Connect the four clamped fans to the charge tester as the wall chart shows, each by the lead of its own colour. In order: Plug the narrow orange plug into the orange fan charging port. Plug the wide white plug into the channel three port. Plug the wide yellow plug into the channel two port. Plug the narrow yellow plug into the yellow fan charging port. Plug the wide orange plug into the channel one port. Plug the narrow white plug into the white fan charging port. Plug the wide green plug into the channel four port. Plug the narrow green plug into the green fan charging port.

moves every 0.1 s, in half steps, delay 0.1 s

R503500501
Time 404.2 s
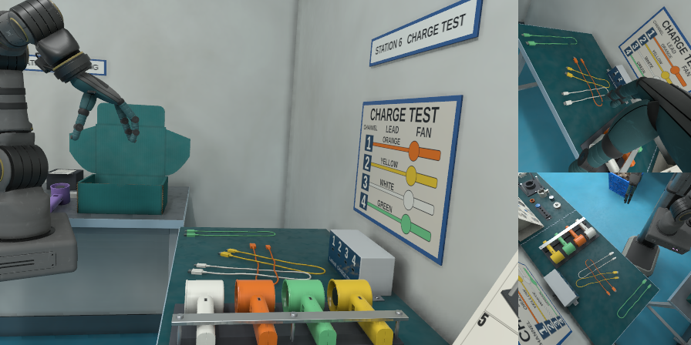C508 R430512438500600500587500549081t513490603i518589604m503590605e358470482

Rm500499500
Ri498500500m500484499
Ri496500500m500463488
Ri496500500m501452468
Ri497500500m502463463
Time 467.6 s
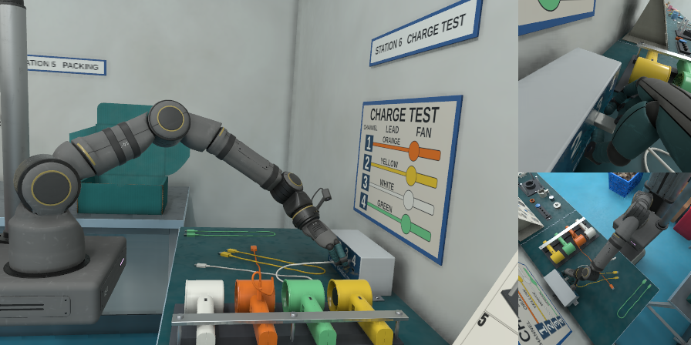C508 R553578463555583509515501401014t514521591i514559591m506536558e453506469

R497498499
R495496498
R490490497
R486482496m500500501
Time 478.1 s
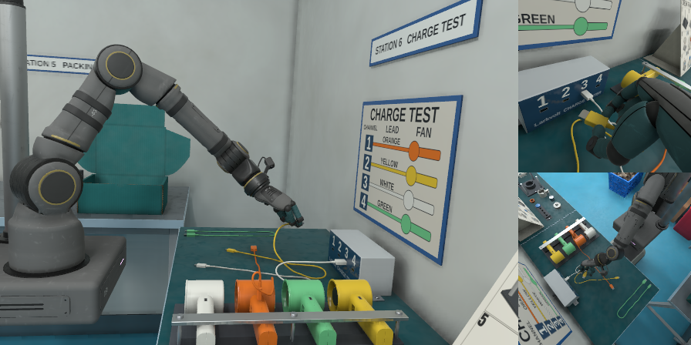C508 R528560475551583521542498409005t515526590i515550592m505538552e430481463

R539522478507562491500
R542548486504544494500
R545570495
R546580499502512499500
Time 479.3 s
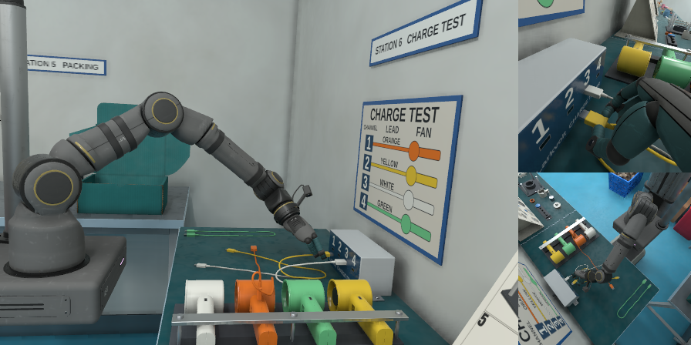C508 R544578473558581507512500401005t515526591i515550592m505538552e448501472

hold
R503498497500498500500
R508498497501496502500
R512498498501494502500
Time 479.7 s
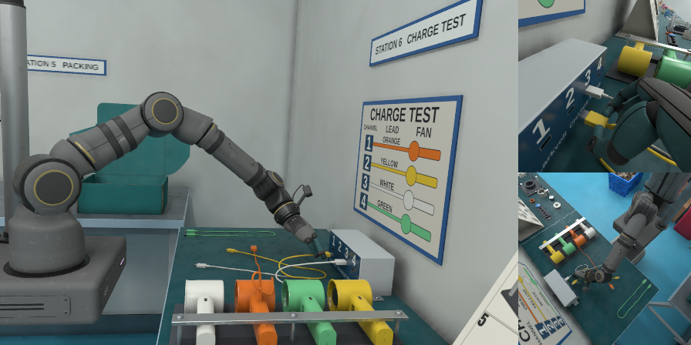C508 R544578473558581508512500401005t515526591i515550592m505538552e448501472

R514498497501494504500
R514500497
R512500498
R511500500
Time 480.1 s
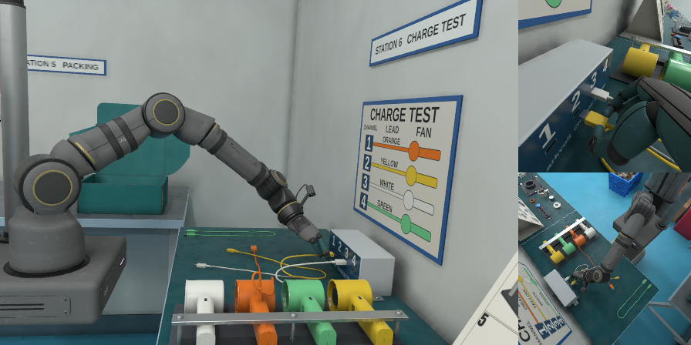C508 R546578473557582510515501401005t515526591i515550592m505538552e449502470

R509498501
R509498501
R509498501
R508500499
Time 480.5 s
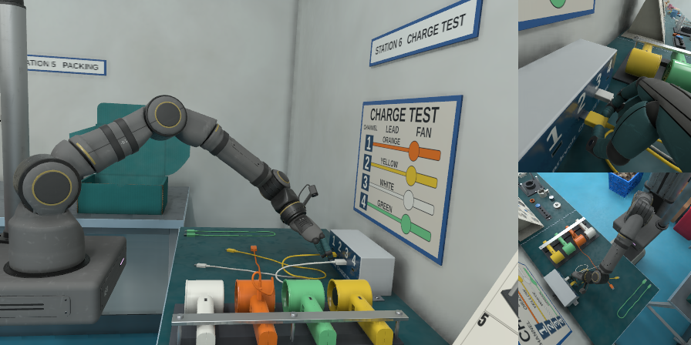C508 R547578473557582510515501401005t515526590i515550592m505538552e450503470

R508500499t501506497i501494497
Rt501507497i501493497
Rt501508497i501492496
Rt502509496i502491495
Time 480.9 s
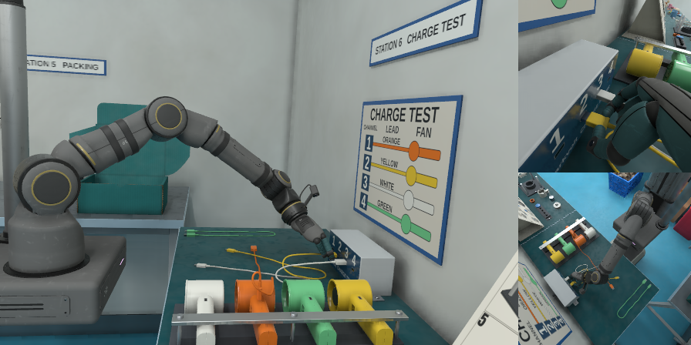C508 R548578473557582510515501401005t514526590i515551592m505538552e451503470

Rt502510496i502490495
Rt502511495i502489494
hold
R506498500t502516492i503484491m500500501
R509498501t503521489i504481487
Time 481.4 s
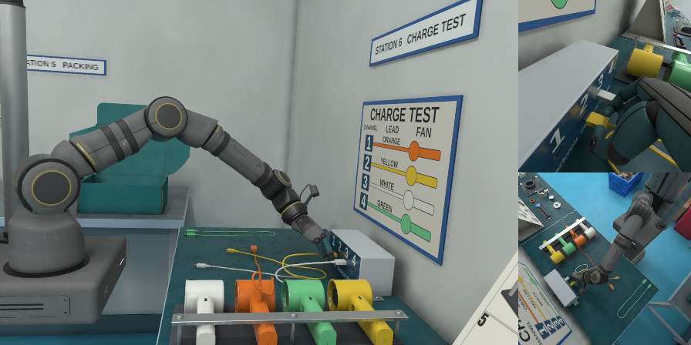C508 R548578473557582510515501401005t514526590i515550591m505538552e451503470

R510496503t503521488e501506504
R510496503i504480486e502508506
R512498504m500500499
R512502504
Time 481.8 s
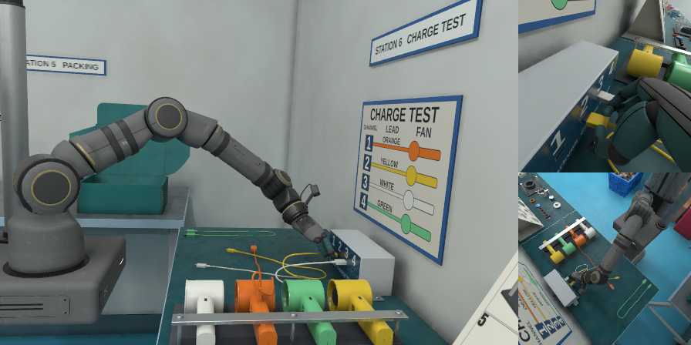C508 R548577473556582509515501401005t514527590i515551592m505538553e451504470

R513506506
R513506506
R513506506
R513502506
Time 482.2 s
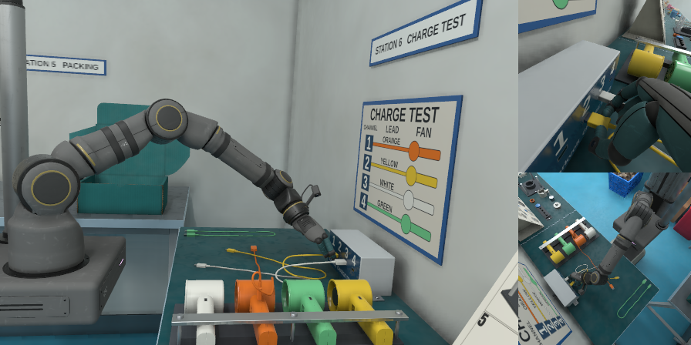C508 R549578473557582509515501401005t513527590i515551592m505538552e451505471

R513500506
R513496506
R515494506
R515494506
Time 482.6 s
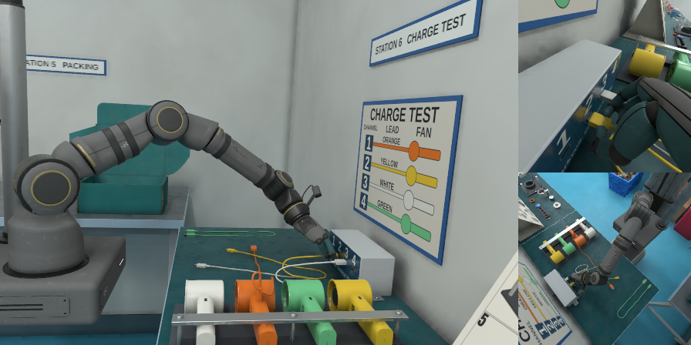C508 R549578473556582509515501401005t512527590i515551592m505538552e452505471

R515496506
R513500506t506521487i505479485
R510502505
R510504505502498499500
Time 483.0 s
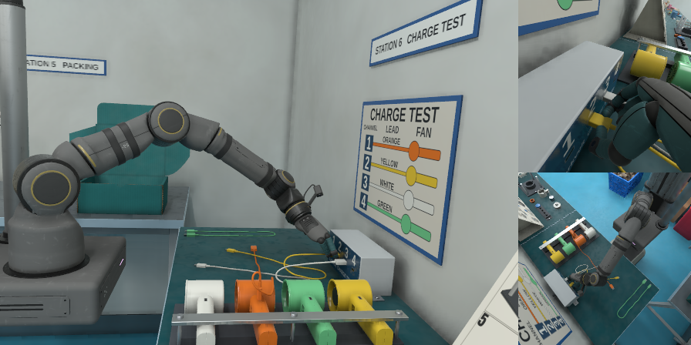C508 R550578474556582509515501401005t512527590i515551592m505538552e452506471

hold
R510500505
hold
R510498505
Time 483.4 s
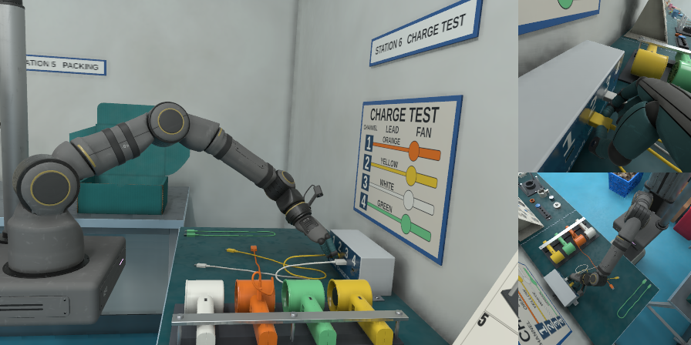C508 R550578474556582510515501401005t513527590i515551592m505538552e452506471

hold
hold
R502502499500500500500
hold
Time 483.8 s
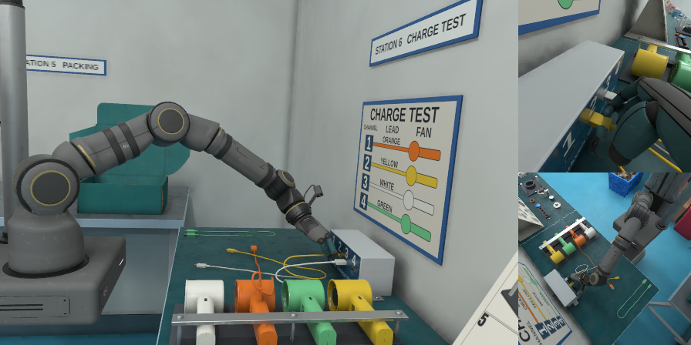C508 R550578474556582510515501401005t513527590i515551592m505538552e452506470

hold
Rt507521487
R502500499
hold
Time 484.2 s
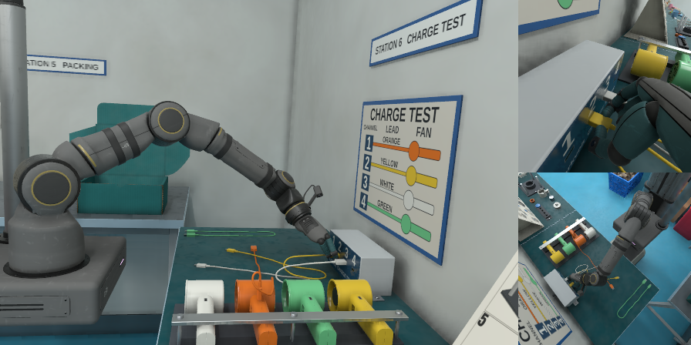C508 R550578474556582510515501401005t514527590i515551592m505538552e452506471

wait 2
Rt504516492i503485491
R507498502t501505498i501495498
R510498505t500499500i500501500
Rt500498500
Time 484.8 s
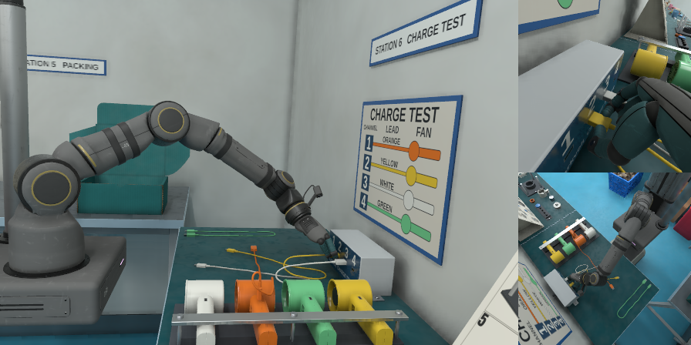C508 R550578474556582510515501401005t514527590i515551592m505538552e452506470

Rt500497500i500502500
Rt500497500i500502499
Rt500496500i500503499
Rt500498500
